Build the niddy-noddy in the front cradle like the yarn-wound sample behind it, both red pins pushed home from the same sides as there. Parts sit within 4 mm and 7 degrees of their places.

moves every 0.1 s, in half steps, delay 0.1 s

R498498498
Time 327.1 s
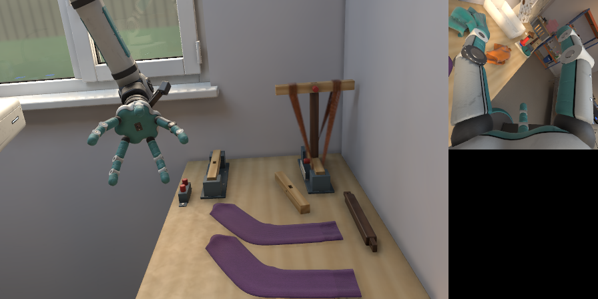C520 R452562427517529406402515486158t500410647i585472647m553573647r447573647l415472647e403452464

Ri502499499l498499499
Ri510497495l490497495
Ri519494489l481494489
Ri518494489l482494489
Ri516495489l484495489
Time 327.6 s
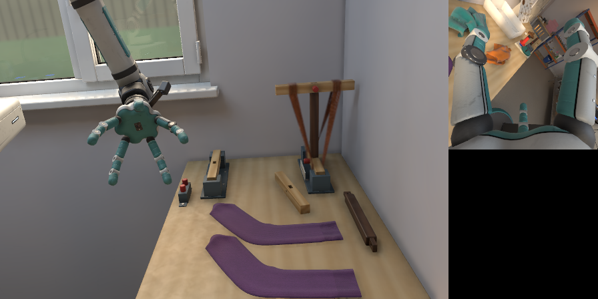C520 R452562427517529406402515486158t500410647i601467638m553573647r447573647l399467638e403452464

Ri512496491l488496491
hold
hold
hold
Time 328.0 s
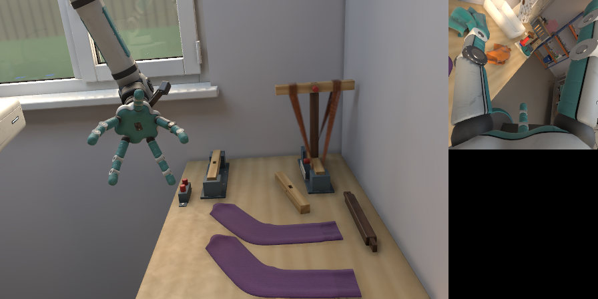C520 R452562427517529406402515486158t500410647i613463629m553573647r447573647l387463629e403452464

R502502500504506496500t500504500m498497500r502497500
R508506507509512491500t500507500m496494500r504494500
R517512515513520483500t500510500m494492500r506492500
R526518524518530477500t500510500m494492500r506492500
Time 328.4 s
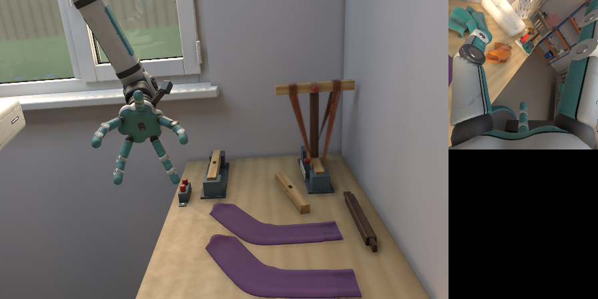C520 R454564429512533406403522496149t500417647i613463629m549567647r452567647l387463629e405453464

R534524531524540472500t500509500m494492500r506492500
R538526535529544466500t500507500m494491500r506491500
R537526537531546464500t500505500m494491500r506491500
R537526539531546466500t500505500m494491500r506491500
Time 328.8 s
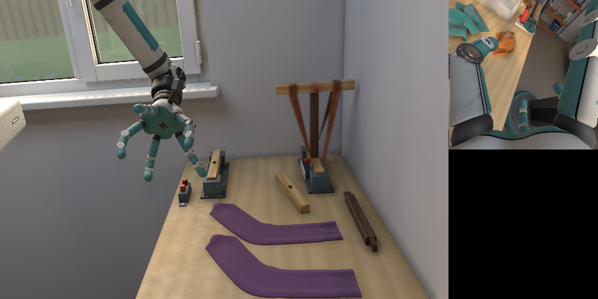C520 R461570437493550414415542532125t500428647i613463629m541556647r459556647l387463629e410457463

R537526539529546466500t500506500m494491500r506491500
R537526537529546466500t500507500m493491500r507491500
R537526537531546464500t500508500m493491500r507491500
R537524537531546464500t500508500m493491500r507491500
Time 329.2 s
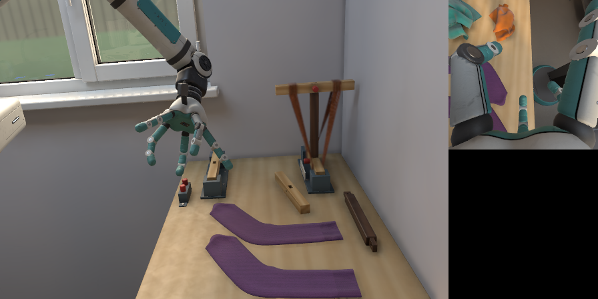C520 R469577447481571432445550567102t500436647i613463629m533546647r467546647l387463629e414460460

R537524537529546466500t500509500m493491500r507491500
R535526537529546466500t500508500m493491500r507491500
R536528535531546464500t500509500m493490500r507490500
R535526537531546464500t500509500m493490500r507490500
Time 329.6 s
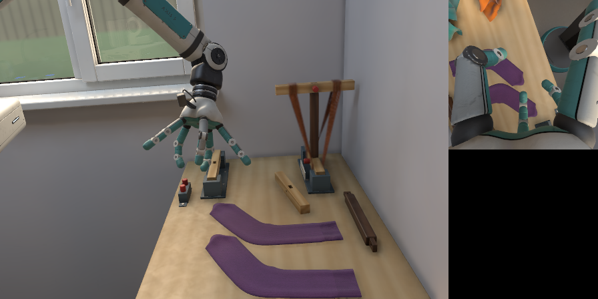C520 R478583456482588456485542589077t500446647i613463629m525535647r475535647l387463629e416461457

R535526537531546464500t500510500m493490500r507490500
R535526537529546464500t500511500m496495500r504495500
R533526537529546466500t500511499m497496499r503496499
R533526537531546466500t500511499
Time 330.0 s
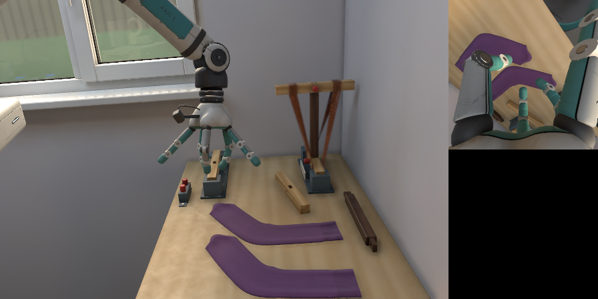C520 R486590465495598479527521594055t500459647i613463629m519527647r481527647l387463629e417460454

R533528537531546464500t500503499
R534528535529546464500t500507497i499501501m495493497r505493497l501501501
R530524532526542468500t500500501i500501500m500499500r501499500l500501500
R524518528524534474500t500502501i500500499m500500501l500500499
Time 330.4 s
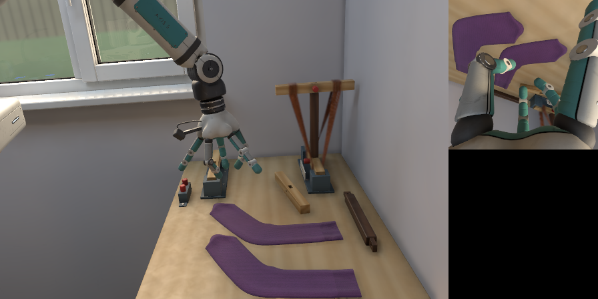C520 R495596474517599498559492580043t500467645i612464630m516522645r484522645l388464630e417460453

R517512519517524481500t500501502i501499499l499499499
R509506511511516487500t500502499m499499500r501499500
R502502504t500512495i497501503m494491496r506492496l503501503
R498500500t500502500i499500501m500501500r499501500l501500501
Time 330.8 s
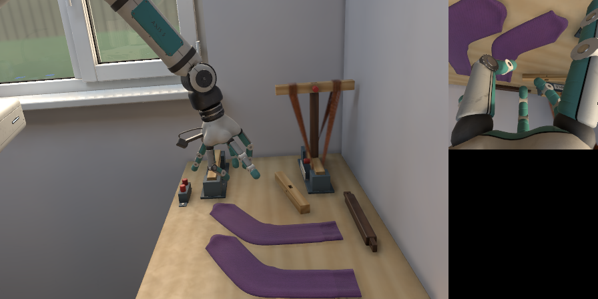C520 R498598477527596504567479571040t500470645i613463629m516522646r484522645l387463629e417460454

Rm502503501r498503501
hold
hold
hold
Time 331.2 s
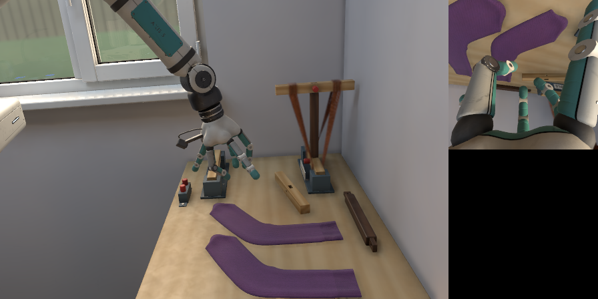C520 R498598477527596504567479571044t500470646i613463629m518524647r483524646l387463629e417461454

R498496496
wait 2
R496498496
hold
R498498498
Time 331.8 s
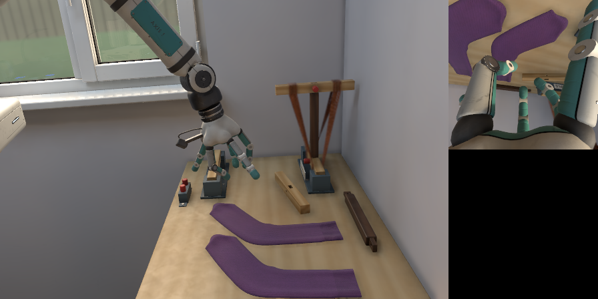C520 R497598477527596504567479571044t500470646i613463629m518524647r482524646l387463629e417460454

B502499500
B510494500
B520488500
B530483500
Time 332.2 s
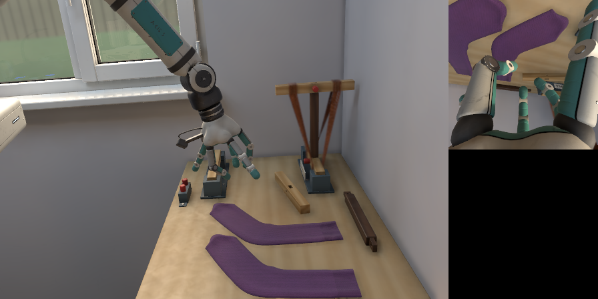C520 R499597476527596503567478571044t500470646i613463629m518524647r482524646l387463629e421460452

B537479499
B541477499
B542476500
B539478500
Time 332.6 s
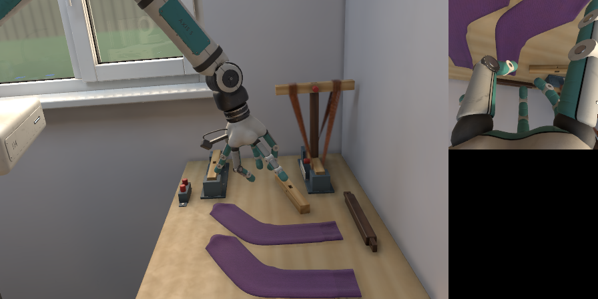C520 R518598470527596504567479571044t500470646i613463629m518524647r482524646l387463629e440460446

B534481500
B526485500
B516491500
hold
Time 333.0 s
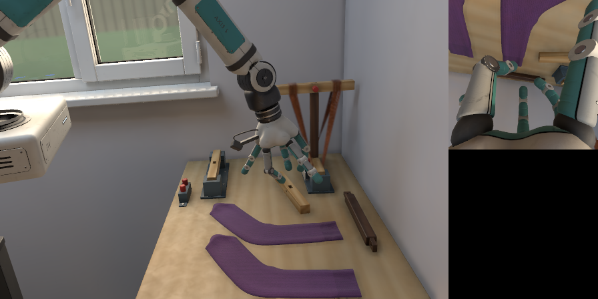C520 R533598466527596504567479571044t500470646i613463629m518524647r482524646l387463629e452460442

hold
hold
hold
hold
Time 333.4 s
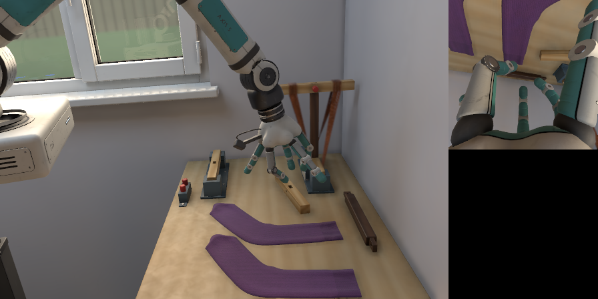C520 R533597466527596503567478571044t500470646i613463629m518524647r482524646l387463629e452460443

hold
hold
hold
R498498498
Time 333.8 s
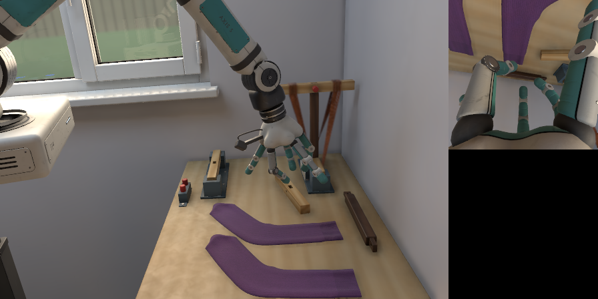C520 R533598466527596504567479571044t500470646i613463629m518524647r482524646l387463629e453460442

R506502498504506498500
R516508497510512497500
R532516496517524491500
R548522497523534488500
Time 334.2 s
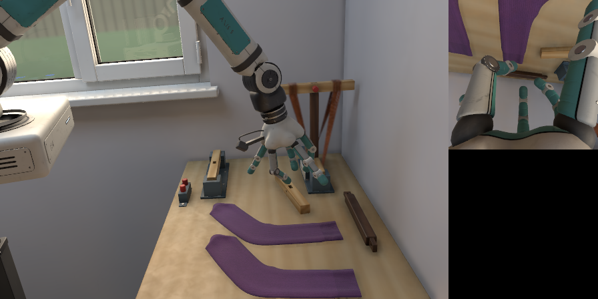C520 R536599466529596506571474565044t500470646i613463629m518524647r482524646l387463629e455463442

R562528497527544482500
R571534495530550480500
R571534495530548478500
R568532497530546478500
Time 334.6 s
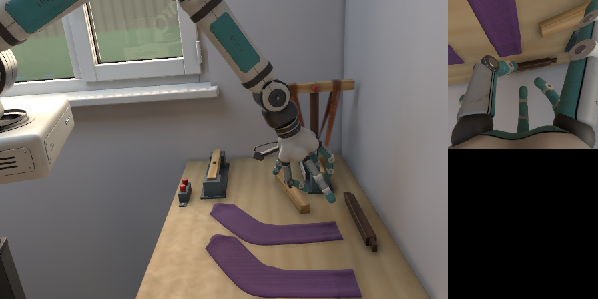C520 R551606466544589513583454532044t500470646i613463629m518524647r482524646l387463629e462472441

R562530497528542480500
R556528496527538482500
R544520497523528484500
R528512500517518489500
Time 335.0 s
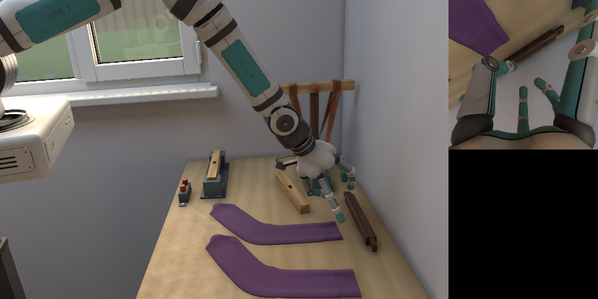C520 R565613465560579514580440496044t500470646i613463629m518524647r482524646l387463629e467483441

R512504499511510493500
R502500498
hold
hold
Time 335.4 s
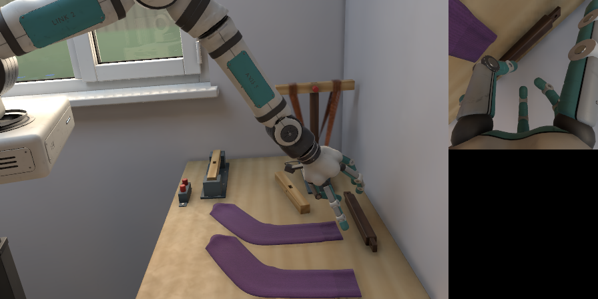C520 R568614465564576515577437487044t500470646i613463629m518524647r482524646l387463629e467485441

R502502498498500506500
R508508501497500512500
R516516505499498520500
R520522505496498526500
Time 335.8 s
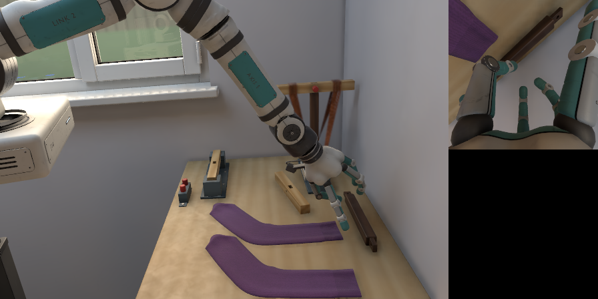C520 R569616466559580514581442488044t500470646i613463629m518524647r482524646l387463629e468488441

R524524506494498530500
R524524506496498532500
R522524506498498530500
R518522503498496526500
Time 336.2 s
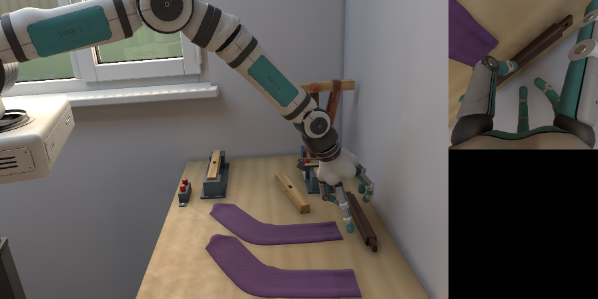C520 R574622467540591512592461491044t500470646i613463629m518524647r482524646l387463629e472502441

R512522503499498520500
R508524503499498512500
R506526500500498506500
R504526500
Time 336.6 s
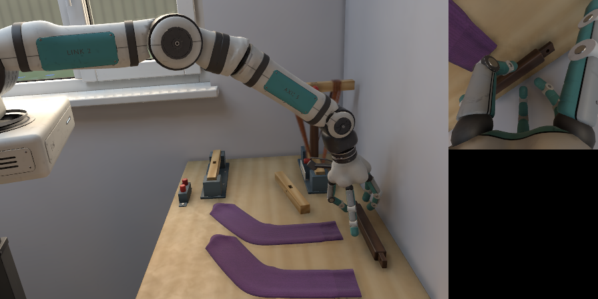C520 R576627468527596511596474493044t500470646i613463629m518524647r482524646l387463629e473517441

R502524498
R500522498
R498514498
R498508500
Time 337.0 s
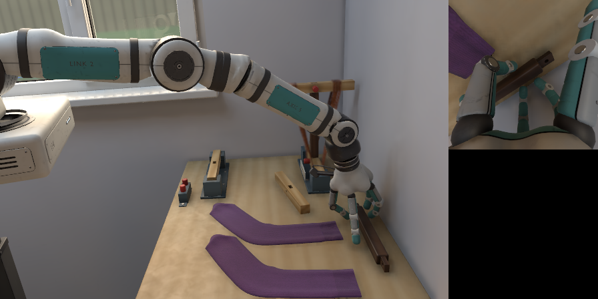C520 R577633469526596511596474493045t500470646i613463629m518525647r482525646l387463629e472524441

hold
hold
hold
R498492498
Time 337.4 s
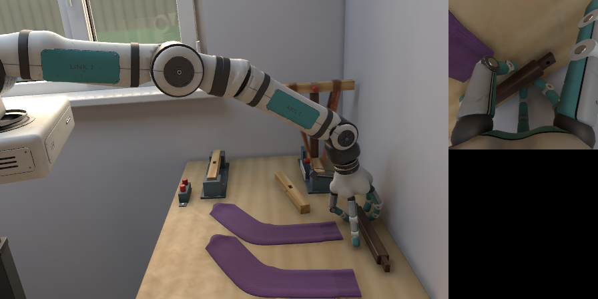C520 R577634469527596511596474493045t500470646i613463629m518525647r482525646l387463629e472525441

R498484496
R498472496
R497464492
R497464480
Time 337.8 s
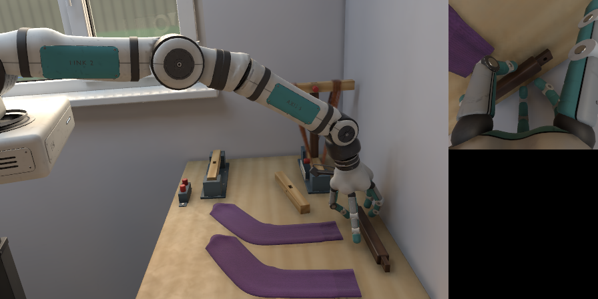C520 R577629468527596511596474493045t500470646i613463629m518525647r482525646l387463629e473519441

R496470466502500500500
R494482447
R493492437
R495504437
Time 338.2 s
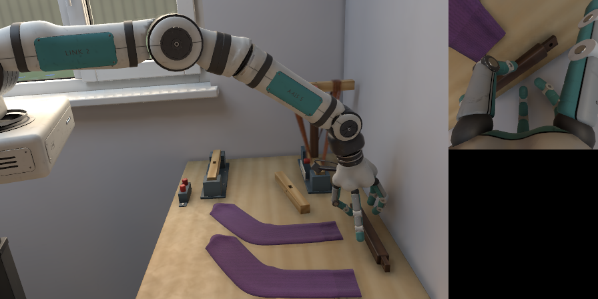C520 R576625458527596512596474493045t500470646i613463629m518525647r482525646l387463629e474511436

R496512450502498500500
R498520466
R501524482
R500526494
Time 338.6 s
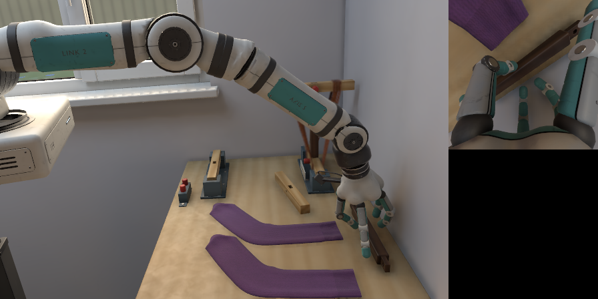C520 R576629451526596513596474494045t500470646i613463629m518525647r482525646l387463629e475514432

R500524500
R500516500
R498508500
hold
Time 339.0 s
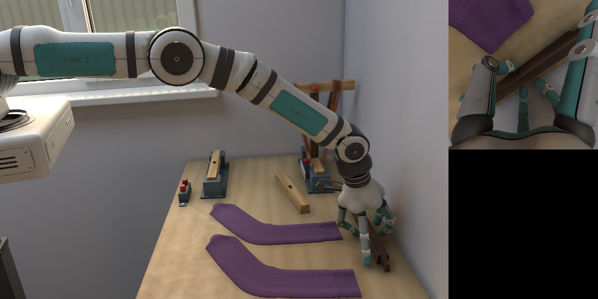C520 R577634451526596513596474494045t500470646i613463629m518525647r482525646l387463629e474519432

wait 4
R498498500
hold
hold
hold
Rt500503500m498497500r501498500
Rt500506500m496494500r503495500
Rt500509500m494492500r505492500
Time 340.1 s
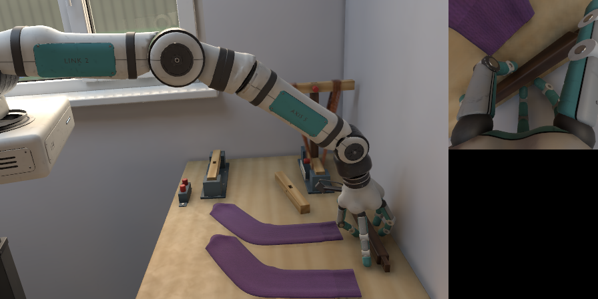C520 R577634451526596513596474494040t500473646i613463629m516523647r483523646l387463629e474519432

Rt500511500m493491500r507491500
Rt500506500m498498499r504495500
Rt500506495i499501501m496494495r503496496l501501501
Rt500518487i496502503m491484488r508487489l504501503
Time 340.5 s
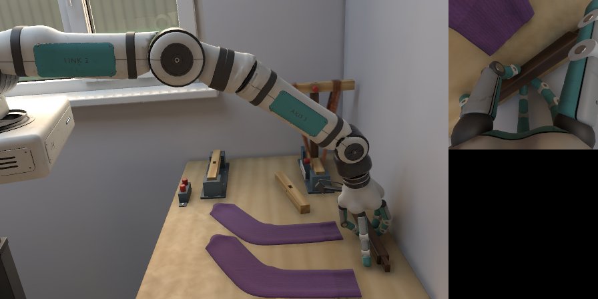C520 R577634451526596513596474494027t500479647i612463630m512519647r488518647l388463630e474519432

Rt500527479i494502506m486477483r513480483l506502506
Ri494502505m488480486r511481487l506502505
R498498500500500500500t500527481i494502505l506502505
Ri494502505m492480487r507481489l506502505
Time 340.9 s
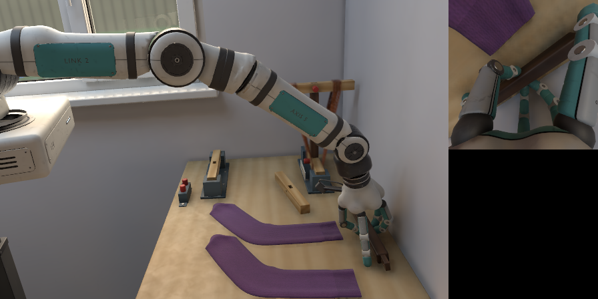C520 R577634451526596512596474494021t500480644i605466635m508516644r492516643l392465633e474519432

Ri494502504m493479488l506502505
R498498498i494502504r507480489
R498494498i494502504r506480489l506502505
R498486498i494502504m494478487l506502505
